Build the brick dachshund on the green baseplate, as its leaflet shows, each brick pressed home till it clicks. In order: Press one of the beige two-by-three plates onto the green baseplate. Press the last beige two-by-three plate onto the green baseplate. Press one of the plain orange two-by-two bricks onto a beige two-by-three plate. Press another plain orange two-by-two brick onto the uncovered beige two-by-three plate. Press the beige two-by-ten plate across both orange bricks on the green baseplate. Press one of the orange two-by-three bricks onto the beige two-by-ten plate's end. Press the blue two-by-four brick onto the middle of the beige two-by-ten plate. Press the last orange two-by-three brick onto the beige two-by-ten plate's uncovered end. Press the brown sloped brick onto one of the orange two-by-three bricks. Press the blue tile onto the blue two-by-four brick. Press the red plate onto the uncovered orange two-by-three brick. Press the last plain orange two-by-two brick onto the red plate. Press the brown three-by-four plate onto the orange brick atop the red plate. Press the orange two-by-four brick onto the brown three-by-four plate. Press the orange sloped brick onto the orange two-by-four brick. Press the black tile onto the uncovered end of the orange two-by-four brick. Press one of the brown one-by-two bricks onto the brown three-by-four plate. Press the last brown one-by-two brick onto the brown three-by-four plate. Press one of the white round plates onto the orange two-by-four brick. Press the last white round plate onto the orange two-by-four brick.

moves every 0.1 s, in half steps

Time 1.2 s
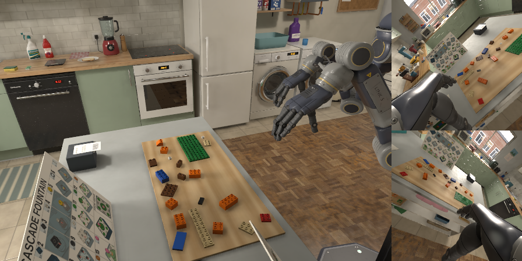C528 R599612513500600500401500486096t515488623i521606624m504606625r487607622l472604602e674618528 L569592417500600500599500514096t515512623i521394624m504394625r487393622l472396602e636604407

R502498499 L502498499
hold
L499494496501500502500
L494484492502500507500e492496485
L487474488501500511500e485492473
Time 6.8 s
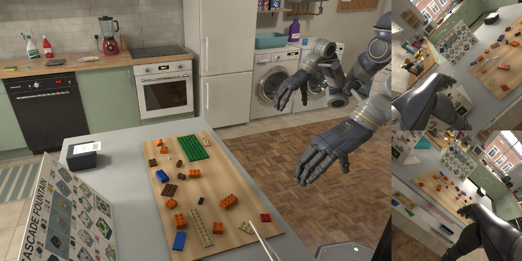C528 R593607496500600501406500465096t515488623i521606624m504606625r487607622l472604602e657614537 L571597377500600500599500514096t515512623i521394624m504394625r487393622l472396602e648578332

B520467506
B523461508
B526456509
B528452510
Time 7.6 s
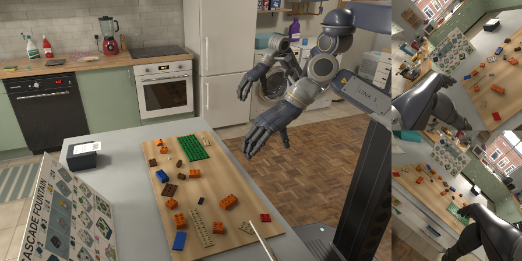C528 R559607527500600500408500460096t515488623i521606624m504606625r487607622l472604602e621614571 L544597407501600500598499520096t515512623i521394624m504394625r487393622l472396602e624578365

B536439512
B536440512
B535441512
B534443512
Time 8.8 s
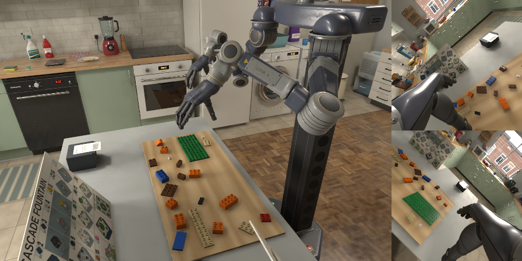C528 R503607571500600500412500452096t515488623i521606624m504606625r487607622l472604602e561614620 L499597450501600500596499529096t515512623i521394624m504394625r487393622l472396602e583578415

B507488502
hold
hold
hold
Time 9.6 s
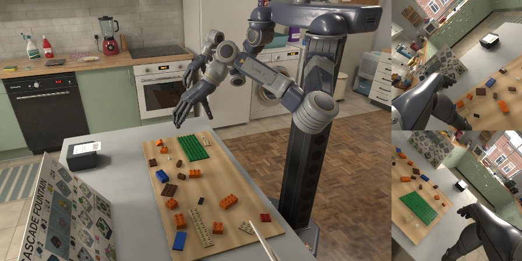C528 R501607573500600500413500452096t515488623i521606624m504606625r487607622l472604602e559614622 L497597451501600500596499529096t515512623i521394624m504394625r487393622l472396602e581578417

hold
hold
hold
R502506501e498506499 L502506501e497506501
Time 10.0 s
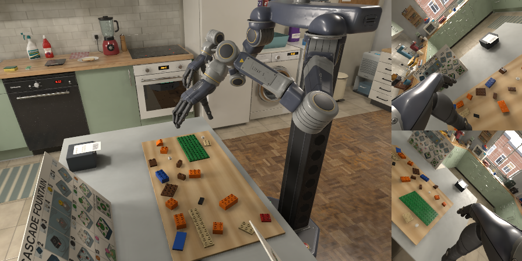C528 R501607573500600500413500451096t515488623i521606624m504606625r487607622l472604602e559614622 L497597451501600500596499529096t515512623i521394624m504394625r487393622l472396602e581578418

R502518501e497518501 L502518501e497518501
R502530501e497530501 L502530501e497532501
R502542501e501540498 L502540501e499542502
R502552501e510548493 L502550501e502548501
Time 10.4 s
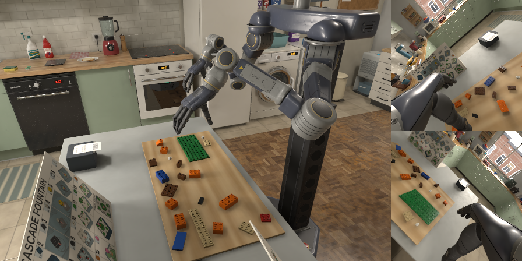C528 R501614573500600500413500452096t515488623i521606624m504606625r487607622l472604602e559621622 L497604451501600500596499529096t515512623i521394624m504394625r487393622l472396602e581585418

R502550501e508548493 L502550501e502546501
R502542501e501542498 L503542499e500542500
R502538501e497540501 L503538499e499542502
R502538501e497540501 L502538501e497540501
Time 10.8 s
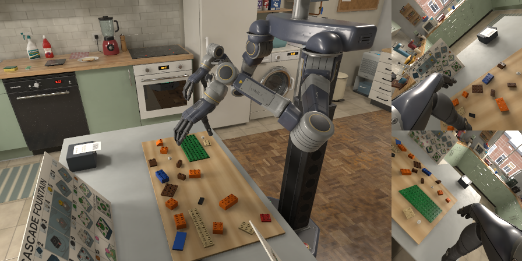C528 R501624573500600500413500451096t515488623i521606624m504606625r487607622l472604602e560631621 L497614451501600500596499529096t515512623i521394624m504394625r487393622l472396602e581594418

R502538501e497540501 L501538503e497540501
R502538501e497538501 L502538501e498540499
R504540500e500540500 L504540502e500540500
R504540500e499540502 L504540502e500540500
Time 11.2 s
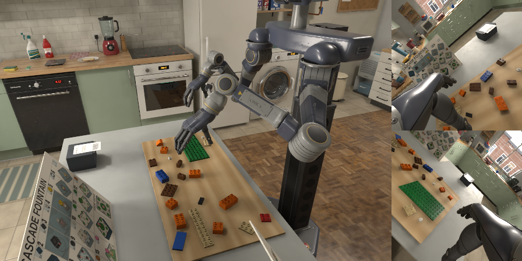C528 R501633573500600500413500451096t515488623i521606624m504606625r487607622l472604602e561640621 L497623451501600500596499529096t515512623i521394624m504394625r487393622l472396602e581603418

R502538501e497540503 L502538501e497540501
R502538501e495538502 L503536499e497540501
R502532501e489534506 L502532501e496536498
R502520501e485524509 L502520501e495526498
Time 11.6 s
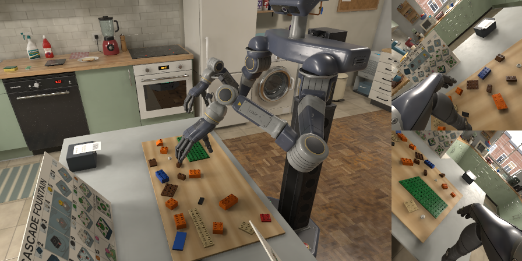C528 R501641573500600500413500452096t515488623i521606624m504606625r487607622l472604602e560648621 L497631451501600500596499529096t515512623i521394624m504394625r487393622l472396602e581612418

R502508501
hold
hold
hold
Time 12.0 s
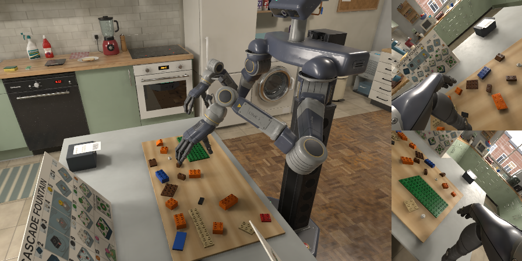C528 R501642573500600500413500451096t515488623i521606624m504606625r487607622l472604602e559649622 L497632451501600500596499529096t515512623i521394624m504394625r487393622l472396602e580613418

hold
E501503
E505516
E510533
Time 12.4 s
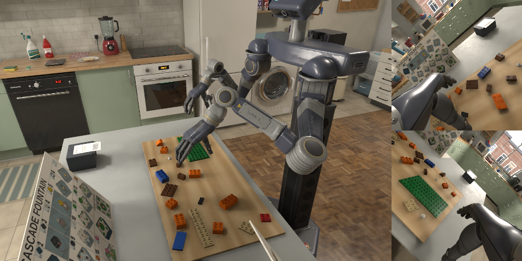C528 R501642573500600500413500451096t515488623i521606624m504606625r487607622l472604602e559649622 L497632451501600500596499529096t515512623i521394624m504394625r487393622l472396602e581613418

E513541
E510532
hold
hold
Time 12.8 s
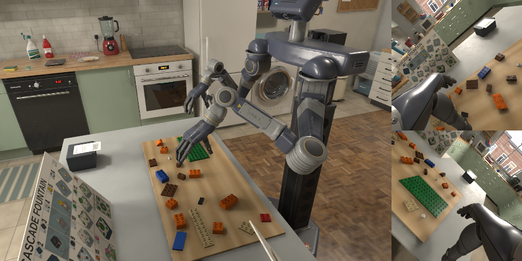C528 R501642573500600500413500451096t515488623i521606624m504606625r487607622l472604602e559649622 L497632451501600500596499529096t515512623i521394624m504394625r487393622l472396602e581613418

hold
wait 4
Li499500500m500507500r500502500
Li497500500m500533494r500520501l501508504
Li495500500m501555473r501552487l503537506
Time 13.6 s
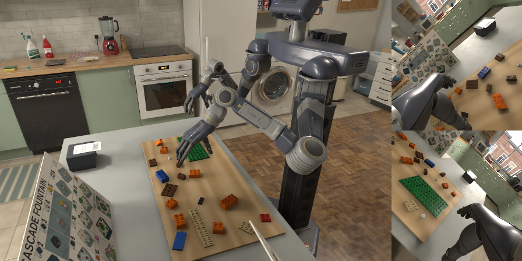C528 R501642573500600500413500451096t515488623i521606624m504606625r487607622l472604602e559649622 L497632451501600500596499529096t515512623i521394624m504399625r488395622l472396602e581613418

Li495500500m502551457r502562457l507561486
Lm502528461r502542447l506553460
Lr502514461l505527456
Lm500503492r501501487l501504474
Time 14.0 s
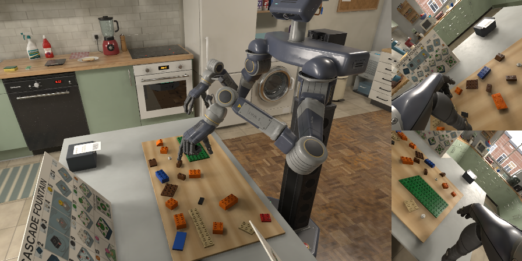C528 R501642573500600500413500451096t515488623i521606624m504606625r487607622l472604602e559649622 L497632451501600500596499529072t515512623i515395624m506456580r490460571l479462572e581613418

Lm500500494r500500498l500500491
Lr500500498
L503500499t500498501i500506502r500500497l500500496
L513502489500496500500t500489501i500516500
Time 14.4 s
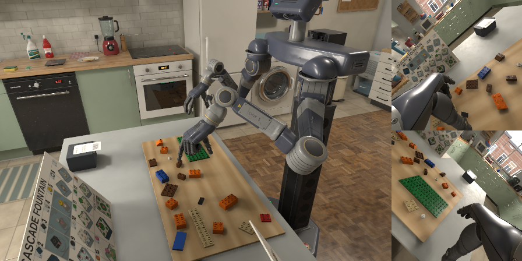C528 R501642573500600500413500451096t515488623i521606624m504606625r487607622l472604602e559649622 L497632451501600500596499529071t515512623i515396624m506456574r490460568l479462562e581613418

L525508473500490500500t500488501i500516498
L540516453500482500500t500487501i500511495
L553526437500476500500i501512483
L561534426500474500500i501511485e578530493
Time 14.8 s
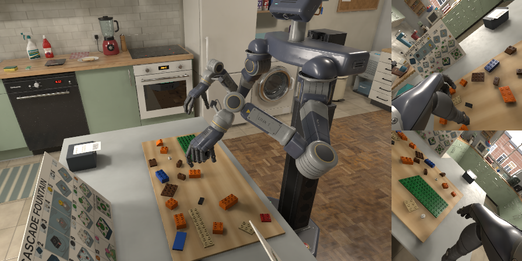C528 R501642573500600500413500451096t515488623i521606624m504606625r487607622l472604602e559649622 L504636442501600500591499541045t515496626i515416618m506456574r490460566l479461560e590618416

L568540418500470500500t500499497i501508489e587530498
L569542414500468500500t500495493e587534507
L571542415500468500500t500490486e585534515
L570542417498470499500t500489484e579532521
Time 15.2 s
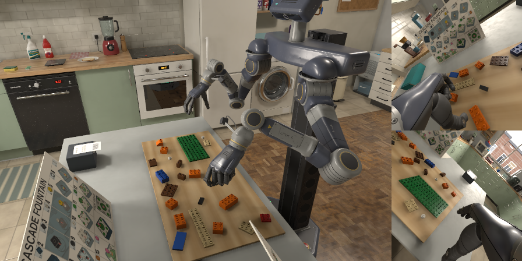C528 R501642573500600500413500451096t515488623i521606624m504606625r487607622l472604602e559649622 L519645423500600501579500561035t516490619i516424607m506456574r490460566l479461560e610625418

L568544416498470499500t500491491i500502500e575530525
L565550423500470500500t500495503i501508498m500500498r500499498l500499498e566530530
L558554431500474500500t500501500i500501500m500501500r500499500l500499500e555528533
L543556448498480499500t501500496i500498501m500500501e541526530
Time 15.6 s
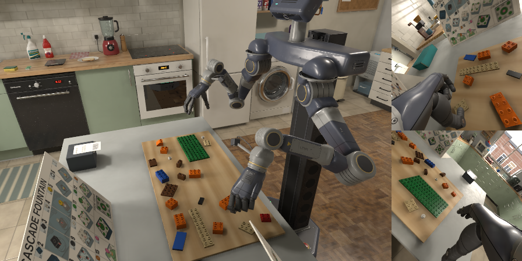C528 R501642573500600500413500451096t515488623i521606624m504606625r487607622l472604602e559649622 L532655408500600501566500575024t516482612i517429607m506456573r490460565l479461559e625632424

L527554469498488499500t500501494m500500501r500500501l500500501
L514544487500494500500t500499496i500498500
L505532496t500499499
L502516501
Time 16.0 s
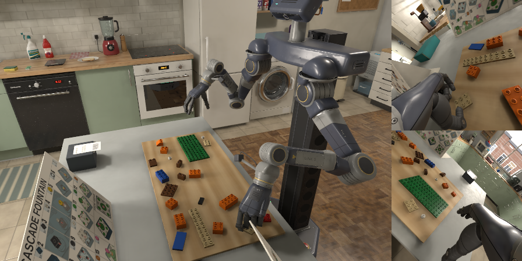C528 R501642573500600500413500451096t515488623i521606624m504606625r487607622l472604602e558649622 L537665401500600501560500580026t516482606i517425608m506456574r490460566l478461560e628636429

L501504503
hold
L502498501
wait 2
Ri501500500m501500500r500484501l500495502
Ri502500500r500456492l502471507
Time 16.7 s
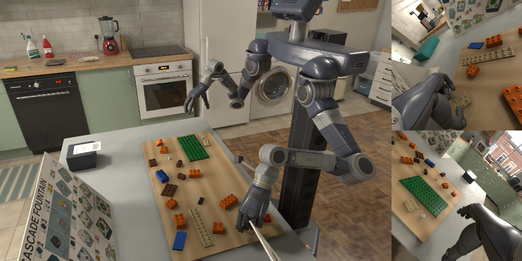C528 R501642573500600500413500451096t515488623i521606624m504606625r487606622l472604602e559649622 L537667401500600500560500580026t516481607i517425607m506456574r490460566l478461560e629637430

Ri502500500m502500500r502438465l506442491
Rr503453448l507442463
Rr502479458l505468455
Rl501493470
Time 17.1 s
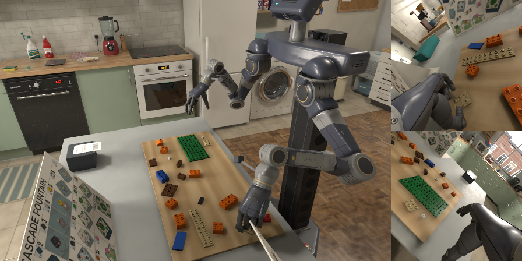C528 R501642573500600500413500452096t515488623i523606624m506606625r490540574l479538573e559649622 L537667401500600500560500580026t516481607i517425607m506456574r490460566l478461560e629637430

Rl500500490
Rr500500498l501500498 Lt500498500i500502500
Rr500500498l501500498 L504502502500498500500t500495500i500505500
Rr500500498 L505508503497496501500
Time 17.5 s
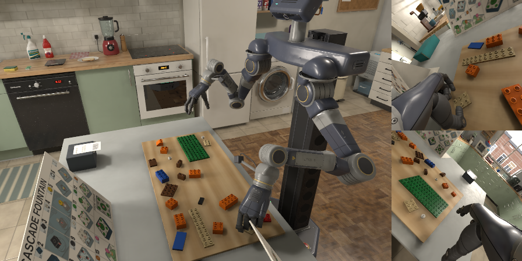C528 R501642573500600500413500451096t515488623i523606624m506606625r490540569l479539563e559649622 L537667401500600500559500581023t516480607i517427607m506456574r490460566l478461560e629637430

Rr500500498l500500498 L505512503t501497500i501505500
Rl500500498 L504514502i501505500
Rl500500498 L502512501i500505500
Rr500501499 L502510501t500497500i500505500
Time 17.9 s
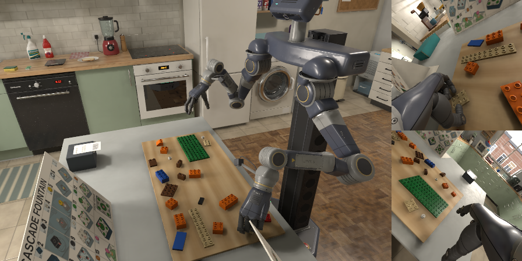C528 R501642573500600500413500451096t515488623i523606624m506606625r490540567l479539561e559649622 L537670402500600499558501581017t517477607i517433607m506456574r490460566l478461560e629639432

Lt500496500i500505500
Lt500496500i500505500
Lt500496500i500505500
Lt500500499i500501500
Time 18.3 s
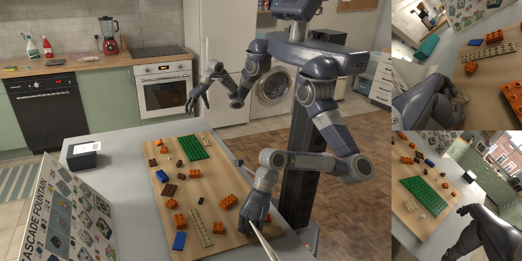C528 R501642573500600500413500451096t515488623i523606624m506606625r490540566l479539560e559649622 L537671402500600499558501581011t517473607i518437608m506457574r490460566l478461560e629639432

Lt500497498i501504498m500500499r500500498l501500499
Lt501492496i502508495m500500497r500500497l501500497
Lt501490496i502510494
Lm500500497r500500497l501500497
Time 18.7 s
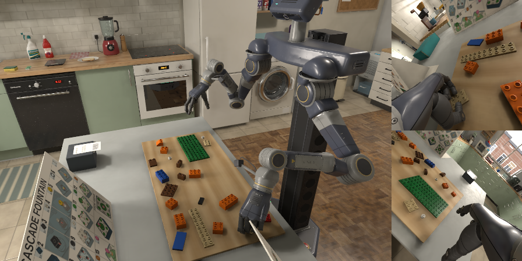C528 R501642573500600500413500451096t515488623i523606624m506606625r490540566l479539560e559649622 L537671402500600499558501581010t518472607i518437608m506457571r490460563l479461557e629639432

L502496501t500490495i502512494m500500497r500500497
L502490501m500500497r500500497l500500498
L502484501t500490495m500500497r500500497l500500498
L501480503
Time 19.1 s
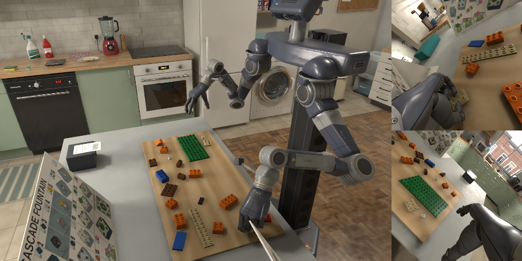C528 R501642573500600500413500451096t515488623i523606624m506606625r490540566l479539560e559649622 L537669402500600499558501581010t518472607i518437608m506456568r490460560l479460554e629638432

L501486503m500500497r500499497l500499498
hold
Lm500500497l500499498
Lm500499498r499499498l500499498
Rt500502501i501496501m500498500 L502498501
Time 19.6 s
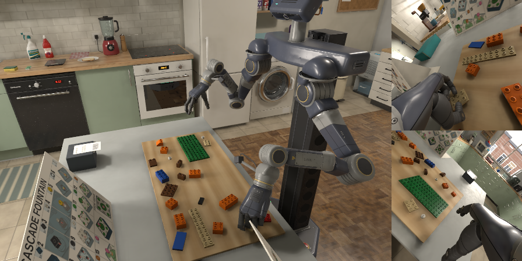C528 R501642573500600500413500451096t515488623i523606624m506606625r490540566l479539560e559649622 L537668402500600499558501581010t518472607i518437608m506456564r490459557l479459552e629638431

Rt500510501i501486501m500489500 L498488512500502500500e496492491
Rt500511501i500486501m500488500 L492476528500504500500m500499499r500498499e490488486
Rt500514501i500489500m500488500 L483476550500508500500e481494488
Rt500512500i500489500m500488500 L473482574500512500500e471502491
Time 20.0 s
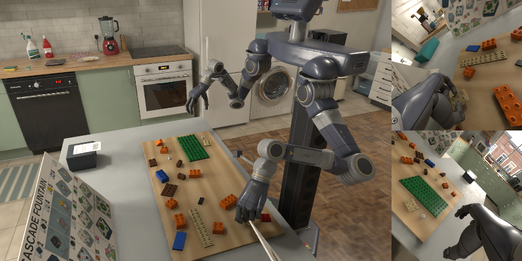C528 R501642573500600500413500451078t515500624i524591626m506594625r490540566l479539560e558649622 L535664407500600499561501579011t518472607i518437608m506455563r490457556l478459551e627637429

Rt500512500i500489500m500488500 L468488592501514498500e461506493
Rt500511500i500491500m500488500 L464490603501516498500e452506493
Rt500504500m500495500 L462492609502518501500e445506494
Rt500503500m500496500 L462492609502518501500e435506495
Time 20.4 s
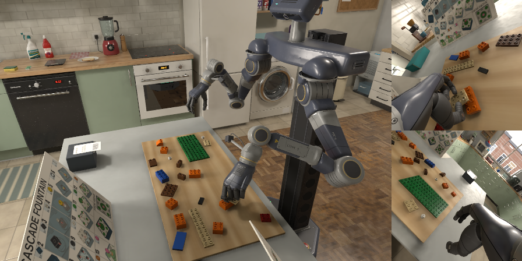C528 R501642573500600500413500452052t515513625i524579626m506580625r490540566l479539560e558649622 L527662429500600500570500571011t518472607i518437608m506455563r490457556l478459551e617638427

Rt500499500m500499500 L462492609500518500500e427504498
Rt500507499i500495499m500495499r500500499l500500499 L462490608500518500500e418500502
Rt499500500i500499500m500499500r500499500 L462490607501518498500e413500507
Rt500508499i500496499m500496499r500500499 L462492607503518499500e410498512
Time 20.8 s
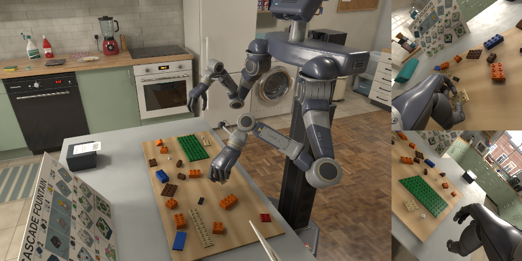C528 R501642573500600500413500451047t515515624i524576625m506577625r490540566l479539559e559649622 L519660450500600500578500563011t518472607i518437608m506455563r490457556l478459551e599638428

Rt500499500i500502500m500501500r500500501 L462492607502518501500e408494520
L462492607500518500500e407492528
Rl500500501 L462492608500518500500e406488534
L462492608502518501500e409486541
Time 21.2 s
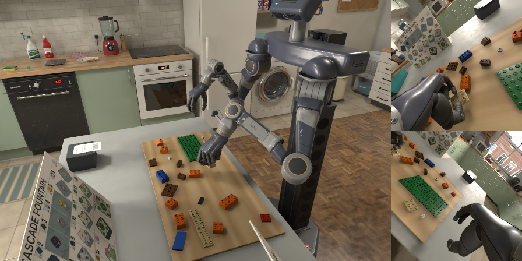C528 R501642573500600500413500452047t515516624i524578625m506578625r490540566l478539559e559649622 L510658476501600500587499550011t518472607i518437608m506455563r490457556l478459551e579636433

L462492607502518501500e414484548
L462494607500518500500e419482555
Rl501500500 L464500603500516500500e429484558
L468508596502516501500e442486555
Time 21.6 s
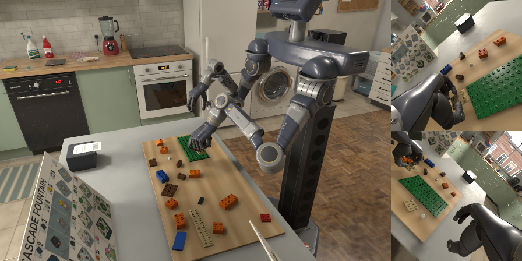C528 R501642573500600500413500452048t515515624i524578625m506578625r490540567l478539560e559649622 L502658497502600500592498540011t518472607i518437608m506455563r490457556l478459551e561633445

L475520575502514501500
Rr500500499 L482532552502510501500
L491534529
L499528511
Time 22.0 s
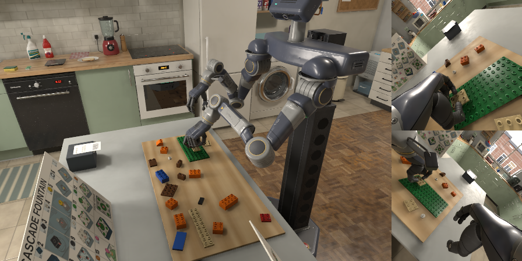C528 R501642573500600500413500451048t515515624i524578625m506578625r490540566l479539560e558649622 L496664512502600500595498532011t518472607i518437608m506455563r490457556l478459551e556633453

L502516501
hold
hold
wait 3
R505498498 L502498496
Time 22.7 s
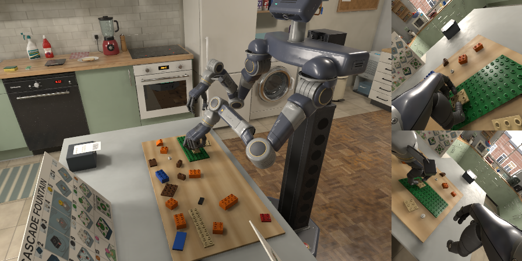C528 R501642573500600500413500451048t515515624i524578625m506578625r490540566l479539560e558649622 L496666512502600501595498532011t518472607i518437608m506455563r490457556l478459551e557634453

hold
hold
hold
L504506502497502501500
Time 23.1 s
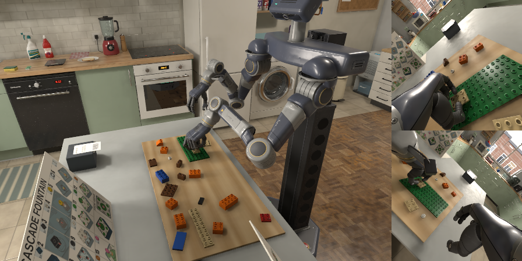C528 R501642573500600500413500451048t515515624i524578625m506578625r490540566l479539560e559649622 L496666512502600500595498531011t518472607i518437608m506455563r490457556l478459551e557634453

L505512503
L504512500
L504510497
L502506496
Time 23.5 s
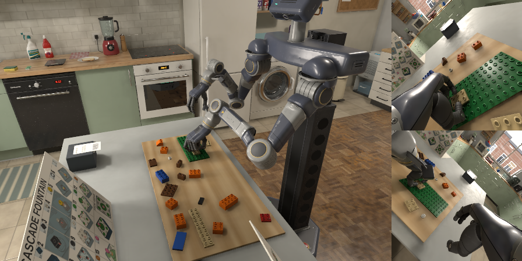C528 R501642573500600500413500451048t515515624i524578625m506578625r490540566l479539560e559649622 L496668512501600499595499531011t517472607i518437608m506455563r490457556l478459551e558635453

hold
R501498498 L503502499
hold
Lt500488494i502514493
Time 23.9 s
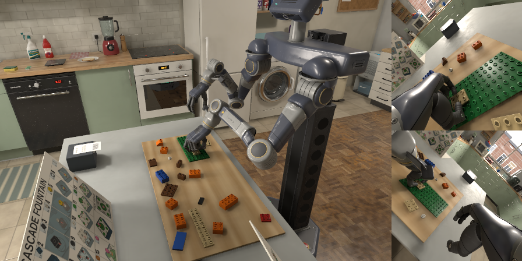C528 R501642573500600500413500451048t515515624i524578625m506578625r490540566l479539560e558649622 L496668512501600499595499531011t517472607i518437608m506455563r490457556l478459551e558635453

L503510499t501485493i503517491
L503518499t501485492
L503524499
L503524499e504502497
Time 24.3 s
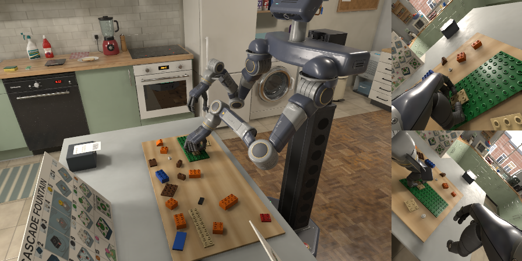C528 R502642573500600500413500451048t515515624i524578625m506578625r490540566l479539560e558649622 L497669512500600500595500531011t517472607i518437608m506455563r490457556l478459551e558636453

L503522499
hold
hold
R481496497500508500500t500499500i500501500m500501500 L500512500t501492497i502509497
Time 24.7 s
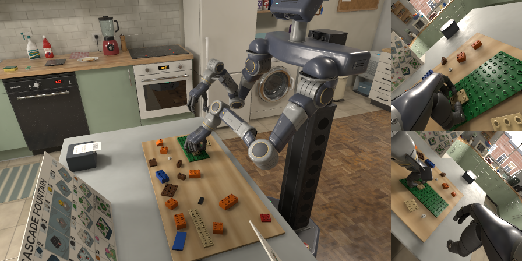C528 R501642573500600500412500452048t515515624i524578625m506578625r490540566l479539560e558649622 L497670512500600500595500531011t517472607i518437607m506455563r490457556l478459551e558635452

R459492497500516500500 L502506501t500499500i500501500
R437492494500524500500i500501500 L502502501t500502500i500499500
R420494494500532500500 L504498502500502500500t499503501i499497500
R407494492500538500500 L509490509502504501500t499505500i499496500
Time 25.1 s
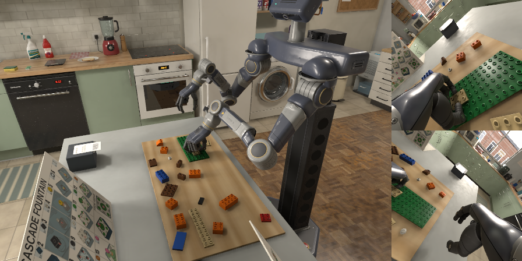C528 R485641572501600500404501471050t515514624i524579625m506579625r490540566l479539560e547645622 L497669513501600500595499530014t517474607i518435608m506455563r490457556l478459551e558635452

R401494491499540502500e427460489 L517480520504506500500t499505500i499493500m500501503r500501502l500501501
R401494491501540503500e431460485 L530478538510512503500t500503499m500501506r500504504l501503503
R407496492501538503500e436464476 L539480554513516505500r500501505l500502505
R422498493499532502500e448470475 L546482562514518503500m500500506r500501503l500501503
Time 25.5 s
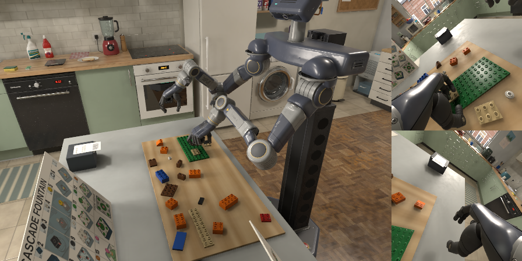C528 R466640570501600500400501497050t515514624i524579625m506579625r490540566l479539560e532636619 L502666521499600506597499522021t516478606i517429608m506456568r490460559l479461554e558636454

R439500495499526502500e462476478 L547486565515520501500m500500505r500499505l500500502
R459502497501518503500 L540494557515518501500m500501505l501500502
R477506497501512503500 L532502542511512501500
R492504498 L518510521506506501500r500500502
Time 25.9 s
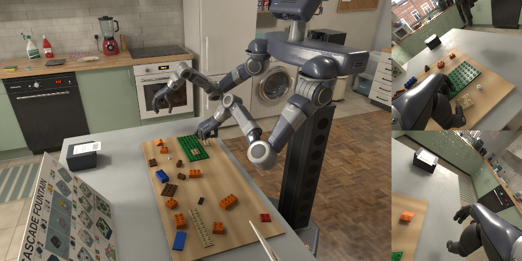C528 R456641569500600500401500512050t515514624i524579625m506579625r490540566l479539560e526633615 L511665534500599516600499509020t517478606i517429608m506457574r490459564l479461557e559638456

R498502499 L508516506l500500502
L503512499r500501501
Lr500501501l500500502
hold
hold
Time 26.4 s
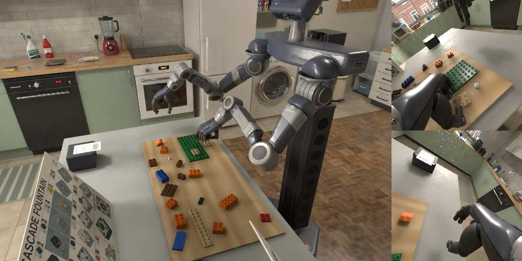C528 R455642569500600500401500512050t515514624i524579625m506579625r490540566l479539560e526633615 L511667534500599517600499509020t517478606i517429608m506457574r490460566l479461559e561640456

L501504498501502503500
L501510498
L503514499
L502516501e502502496
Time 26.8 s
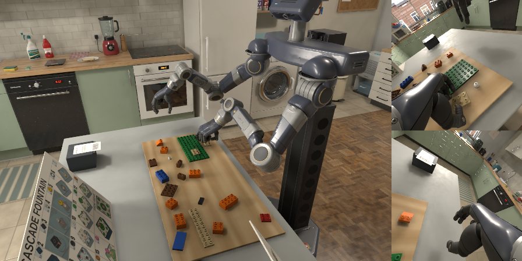C528 R455641569500600500401500512050t515514624i524579625m506579625r490540566l479539560e526633615 L511669534499599517600500508020t517478606i517429608m506457574r490460566l479461559e562641456

L500514500
L501510498
hold
hold
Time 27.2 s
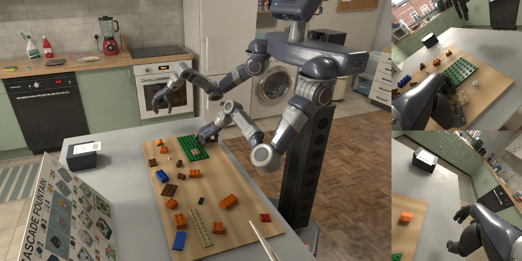C528 R455641569500600500401500512050t515514624i524579625m506579625r490540566l479539560e526633615 L510671534499599517600500508020t517478606i517429608m506457574r490460566l479461559e563641455

hold
L503500499t501495500i501505500
R503498499
Li500505500
Lt500498500i500505500
